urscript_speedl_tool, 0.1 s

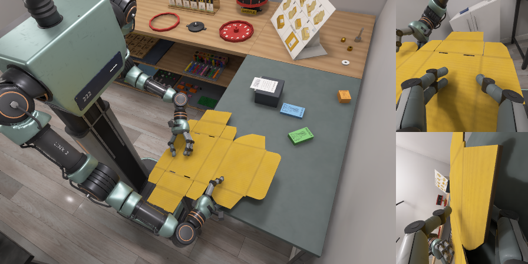R -8 885 387, 57 21 79, 16 92 -36, 38, tips 0 -28 145, 12 27 146, -12 27 147. L -184 929 568, -4 40 -91, -88 42 22, 52, tips 0 35 146, 12 -34 147, -12 -34 146. Base. Camera 1764, -9 81 58, 99 11 0

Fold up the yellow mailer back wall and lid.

speedl(in_tool([-0.007, 0.002, 0.001, 0.01, -0.06, -0.16]), a=5) # right
rq_move(197) # right
set_thumb([0.000, 0.000, 0.000]) # right
set_index([0.000, 0.000, 0.000]) # right
set_middle([0.000, 0.000, 0.000]) # right
speedl(in_tool([0.003, -0.014, 0.001, -0.27, -0.19, -0.36]), a=5) # left
rq_move(149) # left
set_thumb([0.000, 0.000, 0.000]) # left
set_index([0.000, 0.000, 0.000]) # left
set_middle([0.000, 0.000, 0.000]) # left
set_base([0.000, 0.000, 0.00])
